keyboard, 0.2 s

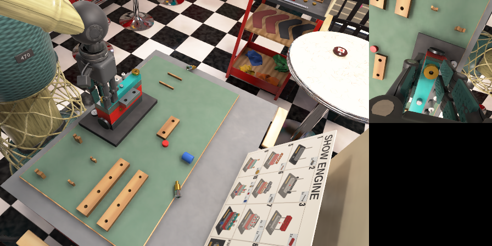R -178 544 484, 0 100 0, -88 0 48, 30. Base. Camera 724, 8 80 60, 100 -10 0

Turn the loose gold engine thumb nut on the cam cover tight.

> q1 z6
